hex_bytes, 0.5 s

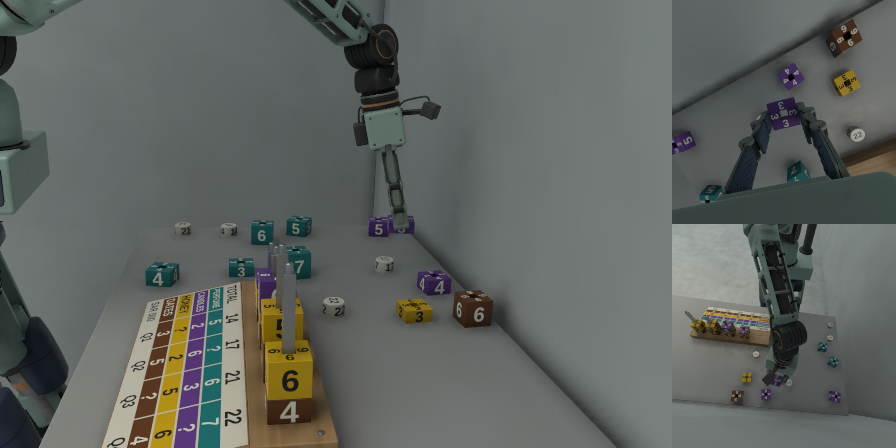R 118 267 1029, 22 98 0, -3 1 -100, 43. Base. Camera 1197, 1 27 96, 100 -4 0

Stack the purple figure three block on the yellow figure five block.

642D745B882A7FE745C2F800800800
